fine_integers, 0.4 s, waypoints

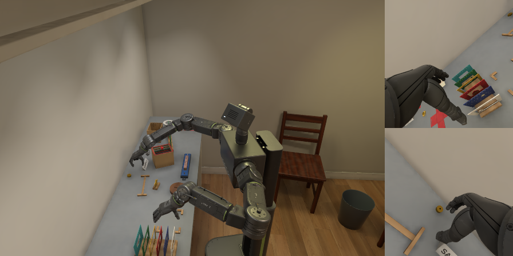R 646 -351 957, -2 0 -100, 100 -9 -2, 52, tips 12 7 104, 20 71 105, 5 72 105, -9 34 55, -18 33 50. L 481 290 1129, 0 0 -100, -98 20 0, 81, tips 13 10 103, 18 -89 104, 3 -90 105, -11 -90 102, -24 -88 86. Base. Camera 480 1131 2079, -12 -85 -50, -99 15 -2
64572,-35060,95722,-23085,-21129,177,5229,1230,687,10449,1995,7139,10538,544,7214,10527,-862,3432,5492,-1820,3273,4993,48137,29019,112854,-19852,24307,3,8060,1266,1035,10330,1772,-8903,10426,333,-8953,10525,-1054,-9012,10209,-2366,-8788,8574,0,0,0

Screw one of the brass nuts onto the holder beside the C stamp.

71111,-35740,91226,-24727,-19334,22,5228,1238,667,10448,1993,7155,10538,541,7280,10525,-864,3433,5500,-1767,3301,4925,48153,29048,112832,-19853,24316,-2,8060,1266,1035,10330,1772,-8903,10426,333,-8953,10525,-1054,-9012,10209,-2366,-8788,8574,1,24,0
